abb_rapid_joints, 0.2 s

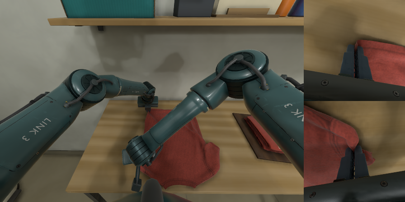R joints 102 -3 -125 113 -119 58 -63, 354 57 832, 36 12 -92, -22 98 5, 4. L joints 95 -9 -144 44 -60 44 48, 653 23 831, 36 0 -93, 1 -100 0, 4. Torso joints 377. Base. Head 0 38. Camera 116 0 1318, 79 0 -62, 0 -100 0
T_ROB_R: MoveAbsJ [101.9,-3.0,-124.8,113.1,-119.2,57.7,-63.3], vmax, fine, tool0;
T_ROB_R: g_MoveTo 3.9;
T_ROB_L: MoveAbsJ [94.9,-8.8,-143.9,43.6,-59.6,44.3,47.7], vmax, fine, tool0;
T_ROB_L: g_MoveTo 3.9;
Set_torso [377.5];
Set_base [0.0,0.0,0.0];
Set_head [0.1,38.0];

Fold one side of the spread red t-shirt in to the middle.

T_ROB_R: MoveAbsJ [104.2,0.8,-123.0,117.0,-118.8,57.8,-61.1], vmax, fine, tool0;
T_ROB_R: g_MoveTo 6.4;
T_ROB_L: MoveAbsJ [95.6,-8.1,-140.7,45.2,-64.8,45.5,50.7], vmax, fine, tool0;
T_ROB_L: g_MoveTo 6.2;
Set_base [0.0,0.1,0.0];
